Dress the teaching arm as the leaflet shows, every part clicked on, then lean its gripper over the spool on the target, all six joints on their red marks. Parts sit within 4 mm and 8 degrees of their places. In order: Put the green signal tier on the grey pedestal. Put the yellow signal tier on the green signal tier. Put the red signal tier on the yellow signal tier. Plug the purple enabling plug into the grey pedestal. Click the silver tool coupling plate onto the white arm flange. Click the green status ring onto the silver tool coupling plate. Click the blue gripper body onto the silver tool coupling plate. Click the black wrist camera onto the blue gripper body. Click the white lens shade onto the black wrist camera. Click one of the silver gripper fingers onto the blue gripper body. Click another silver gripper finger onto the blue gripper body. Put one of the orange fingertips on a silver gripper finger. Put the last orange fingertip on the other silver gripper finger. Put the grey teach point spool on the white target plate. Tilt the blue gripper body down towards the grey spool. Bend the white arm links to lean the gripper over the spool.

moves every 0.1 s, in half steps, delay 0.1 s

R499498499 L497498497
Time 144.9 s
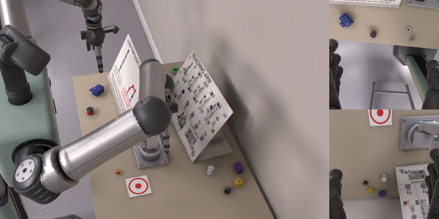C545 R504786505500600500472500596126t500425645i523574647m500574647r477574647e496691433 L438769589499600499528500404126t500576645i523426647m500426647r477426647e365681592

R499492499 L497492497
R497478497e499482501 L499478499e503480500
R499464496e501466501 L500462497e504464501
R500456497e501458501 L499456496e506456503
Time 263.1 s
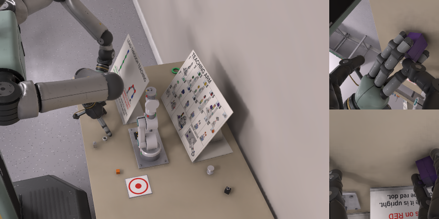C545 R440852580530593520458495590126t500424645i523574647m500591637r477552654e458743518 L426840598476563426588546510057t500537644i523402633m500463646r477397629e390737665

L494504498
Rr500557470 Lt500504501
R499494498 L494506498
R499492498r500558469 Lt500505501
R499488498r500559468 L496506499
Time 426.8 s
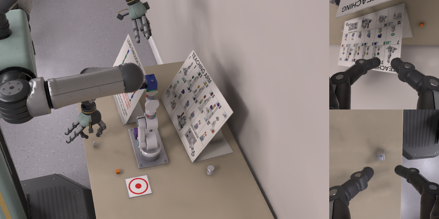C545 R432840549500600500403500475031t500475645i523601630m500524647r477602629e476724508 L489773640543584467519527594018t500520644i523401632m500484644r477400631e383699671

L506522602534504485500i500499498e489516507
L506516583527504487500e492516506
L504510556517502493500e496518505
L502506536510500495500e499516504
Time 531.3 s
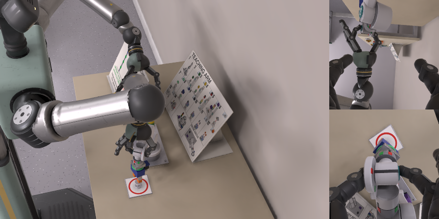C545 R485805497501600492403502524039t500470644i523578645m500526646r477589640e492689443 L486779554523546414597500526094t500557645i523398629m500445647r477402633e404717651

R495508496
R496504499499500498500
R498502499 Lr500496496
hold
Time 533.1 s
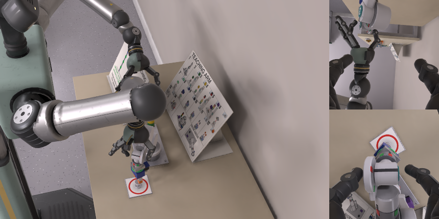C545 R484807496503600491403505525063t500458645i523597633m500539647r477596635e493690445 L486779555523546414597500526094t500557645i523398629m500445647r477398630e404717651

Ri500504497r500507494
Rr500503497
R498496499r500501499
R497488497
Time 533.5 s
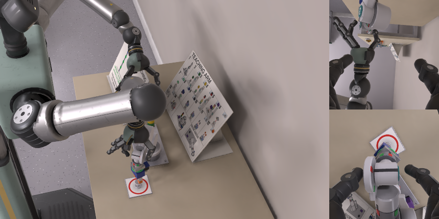C545 R484807496503600491403505525062t500459645i523603629m500539647r477602630e493690445 L486779555523546414597500526094t500557645i523398629m500445647r477399631e404717651

R495474494
R494454492
R493436489
R492422485e468450467
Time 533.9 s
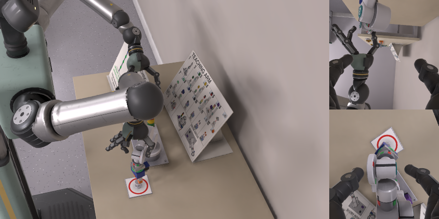C545 R483800495503600491403505525062t500459645i523602629m500539647r477603629e491687442 L486779555523546414597500526094t500557645i523398629m500445647r477399631e404717651

R491416487e462448466
R491426487e465458471
R493442489
R495462494
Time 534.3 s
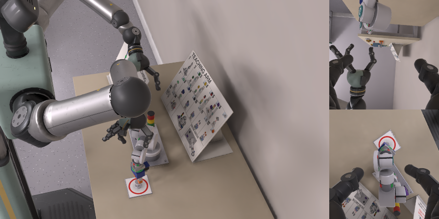C545 R481783492503600491403505525062t500459645i523602629m500539647r477603629e483676435 L486779554523546414597500526094t500557645i523398629m500445647r477399631e404717651

R497478495
hold
hold
hold
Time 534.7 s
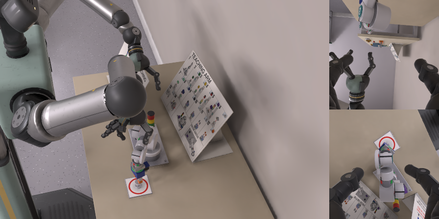C545 R481779492503600491403505525062t500459645i523602629m500539647r477603629e480673432 L486779554523546414597500526094t500557645i523398629m500445647r477399631e404717651

R498498499
hold
hold
hold
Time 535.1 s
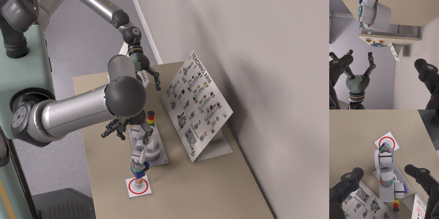C545 R481779492503600491403505525062t500459645i523602629m500539647r477603629e480673432 L486779554523546414597500526094t500557645i523398629m500445647r477399631e404717651

hold
hold
hold
hold
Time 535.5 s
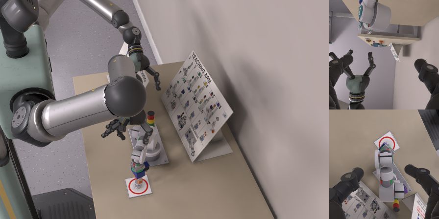C545 R481779492503600491403505525062t500459645i523602629m500539647r477603629e480673432 L486779554523546414597500526094t500557645i523398629m500445647r477399631e404717651

done
